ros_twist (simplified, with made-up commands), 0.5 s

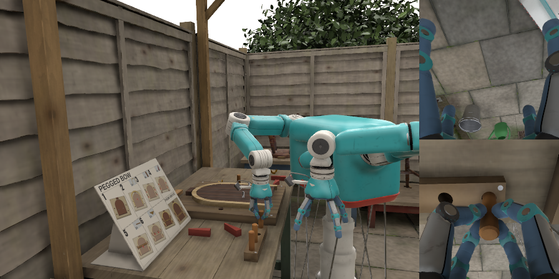R 370 51 77, 0 0 -100, -98 -19 0, 13, tips 0 -13 122, 13 0 122, 0 13 121, -13 0 122. L 350 405 186, 0 0 -100, 0 -100 0, 126, tips 0 73 123, 73 0 123, 0 -73 123, -73 0 123. Base. Camera 852 1161 557, -25 -95 -15, -96 26 -4

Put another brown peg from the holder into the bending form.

right_twist: {linear: {x: -0.001, y: -0.001, z: 0.133}, angular: {x: 0.00, y: 0.00, z: 0.00}}
right_gripper: {position: 0.000}
right_thumb: {thumb_x: 0.000, thumb_y: 0.008, thumb_z: -0.009}
right_index: {index_x: -0.008, index_y: 0.000, index_z: -0.016}
right_middle: {middle_x: 0.000, middle_y: -0.008, middle_z: -0.016}
right_ring: {ring_x: 0.010, ring_y: 0.000, ring_z: -0.016}
left_twist: {linear: {x: 0.000, y: 0.000, z: 0.000}, angular: {x: 0.00, y: 0.00, z: 0.00}}
left_gripper: {position: 0.126}
left_thumb: {thumb_x: 0.000, thumb_y: 0.000, thumb_z: 0.000}
left_index: {index_x: 0.000, index_y: 0.000, index_z: 0.000}
left_middle: {middle_x: 0.000, middle_y: 0.000, middle_z: 0.000}
left_ring: {ring_x: 0.000, ring_y: 0.000, ring_z: 0.000}
cmd_vel: {linear: {x: 0.000, y: 0.000}, angular: {z: 0.000}}
